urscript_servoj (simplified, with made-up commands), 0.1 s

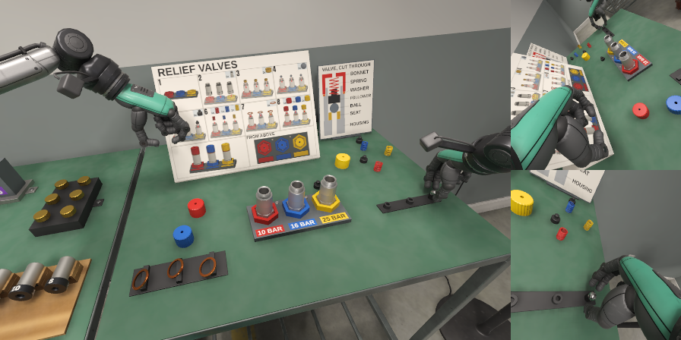R joints 108 43 -114 81 71 -46 51, 663 -223 29, 0 0 -100, 100 0 0, 28, tips 15 25 124, 24 68 125, 7 69 125, -10 40 66, -21 39 60. L joints 116 75 -101 86 122 -71 -51, 521 361 152, 0 0 -100, -51 86 0, 13, tips 17 -27 107, 17 -67 108, 6 -43 74, -10 -41 66, -22 -40 59. Torso joints 220. Base. Head 18 30. Camera 154 28 432, 74 26 -62, 30 -95 -5
right: servoj([1.8817, 0.7485, -1.9837, 1.4210, 1.2328, -0.8109, 0.8931])
right: rq_move(180)
right: set_thumb([0.015, 0.025, 0.124])
right: set_index([0.024, 0.068, 0.125])
right: set_middle([0.007, 0.069, 0.125])
right: set_ring([-0.010, 0.040, 0.066])
right: set_little([-0.021, 0.039, 0.060])
left: servoj([2.0199, 1.3024, -1.7607, 1.5074, 2.1367, -1.2464, -0.8945])
left: rq_move(220)
left: set_thumb([0.017, -0.027, 0.107])
left: set_index([0.017, -0.067, 0.108])
left: set_middle([0.006, -0.043, 0.074])
left: set_ring([-0.010, -0.041, 0.066])
left: set_little([-0.022, -0.040, 0.059])
set_torso([0.220])
set_base([0.000, 0.000, 0.0000])
set_head([0.3103, 0.5243])

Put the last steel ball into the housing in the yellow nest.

right: servoj([1.8768, 0.7481, -1.9842, 1.4188, 1.2286, -0.8069, 0.8949])
right: set_ring([-0.010, 0.041, 0.066])
left: set_middle([0.006, -0.044, 0.073])
left: set_ring([-0.010, -0.041, 0.065])
set_base([0.000, 0.000, -0.0002])
